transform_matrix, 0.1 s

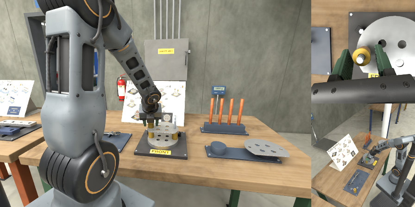R 448 77 119, 45 28 -85, 54 -84 1, 44. Base. Camera -77 -261 392, 83 49 -28, 50 -86 -1
matrix: 0.718 0.535 0.445 0.448 0.459 -0.845 0.275 0.077 0.523 0.006 -0.852 0.119; gripper: 0.044
base: 0.000 0.000 0.000

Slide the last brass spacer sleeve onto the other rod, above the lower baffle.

matrix: 0.718 0.535 0.445 0.445 0.459 -0.845 0.275 0.075 0.523 0.007 -0.852 0.126
base: 0.000 0.000 -0.001
